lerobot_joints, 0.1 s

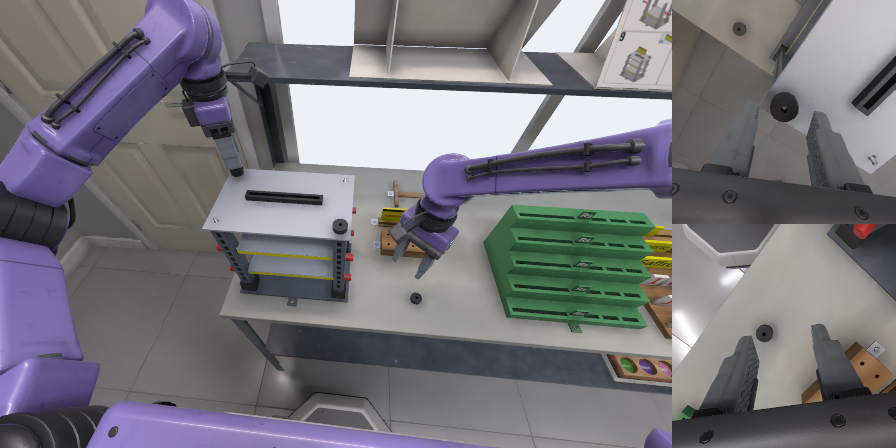R joints 143 19 30 113 -14 -61 95, 423 -119 163, -15 11 -98, 63 77 -1, 47. L joints 98 46 107 84 -26 -149 -144, 543 260 322, 0 0 -100, -91 -42 0, 43. Torso joints 743. Base. Head 6 52. Camera 126 7 653, 62 6 -78, 10 -99 0
{"right_j1.pos": 143.3, "right_j2.pos": 19.4, "right_j3.pos": 30.4, "right_j4.pos": 112.6, "right_j5.pos": -14.2, "right_j6.pos": -60.7, "right_j7.pos": 95.1, "right_grip.pos": 50, "left_j1.pos": 97.7, "left_j2.pos": 46.1, "left_j3.pos": 107.3, "left_j4.pos": 84.4, "left_j5.pos": -25.5, "left_j6.pos": -148.9, "left_j7.pos": -144.3, "left_grip.pos": 46, "t1.pos": 743.4, "forward.pos": 0.0, "left.pos": 0.0, "turn_left.pos": 0.0, "pan.pos": 5.7, "tilt.pos": 51.6}

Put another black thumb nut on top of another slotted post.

{"right_j1.pos": 135.5, "right_j2.pos": 23.9, "right_j3.pos": 26.8, "right_j4.pos": 111.8, "right_j5.pos": -21.4, "right_j6.pos": -57.1, "right_j7.pos": 83.8, "right_grip.pos": 50, "left_j1.pos": 97.6, "left_j2.pos": 46.0, "left_j3.pos": 107.3, "left_j4.pos": 84.4, "left_j5.pos": -25.6, "left_j6.pos": -148.9, "left_j7.pos": -144.3, "left_grip.pos": 46, "t1.pos": 743.9, "forward.pos": 0.0, "left.pos": 0.0, "turn_left.pos": 0.0, "pan.pos": 5.7, "tilt.pos": 51.5}
